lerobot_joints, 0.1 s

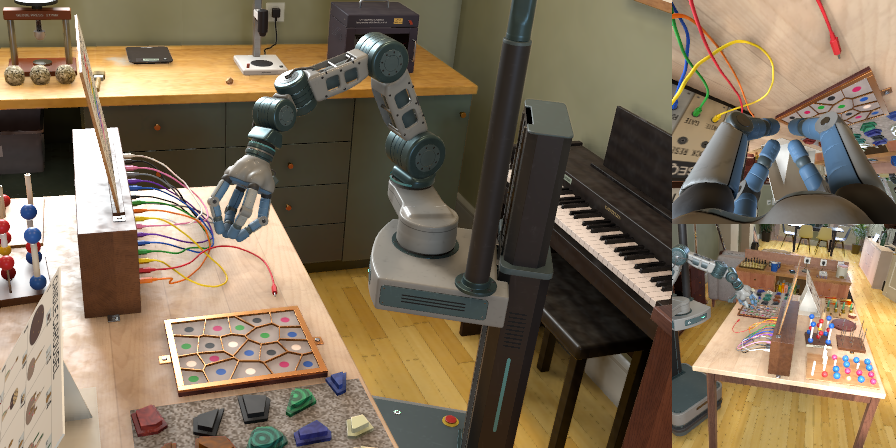R joints 70 -108 19 98 -23 29 -63, 455 250 145, 19 57 -80, -50 76 42, 23, tips 0 -21 157, 21 0 157, 0 21 157, -21 0 157. Torso joints 553. Base. Camera 37 1670 925, 12 -88 -45, -98 -17 7
{"j1.pos": 70.2, "j2.pos": -107.6, "j3.pos": 19.5, "j4.pos": 97.5, "j5.pos": -22.7, "j6.pos": 29.5, "j7.pos": -62.6, "grip.pos": 14, "thumb_x.pos": 0.0, "thumb_y.pos": -21.1, "thumb_z.pos": 157.3, "index_x.pos": 21.2, "index_y.pos": 0.0, "index_z.pos": 157.1, "middle_x.pos": 0.0, "middle_y.pos": 21.1, "middle_z.pos": 157.3, "ring_x.pos": -20.9, "ring_y.pos": 0.0, "ring_z.pos": 157.2, "t1.pos": 553.1, "forward.pos": 0.0, "left.pos": 0.0, "turn_left.pos": 0.0}

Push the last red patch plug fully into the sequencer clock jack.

{"j1.pos": 69.8, "j2.pos": -104.6, "j3.pos": 20.0, "j4.pos": 97.6, "j5.pos": -29.6, "j6.pos": 33.0, "j7.pos": -68.7, "grip.pos": 15, "thumb_x.pos": 0.0, "thumb_y.pos": -21.6, "thumb_z.pos": 157.3, "index_x.pos": 21.9, "index_y.pos": 0.0, "index_z.pos": 157.1, "middle_x.pos": 0.0, "middle_y.pos": 20.8, "middle_z.pos": 157.4, "ring_x.pos": -21.0, "ring_y.pos": 0.0, "ring_z.pos": 157.3, "t1.pos": 553.1, "forward.pos": 0.0, "left.pos": 0.0, "turn_left.pos": 0.0}
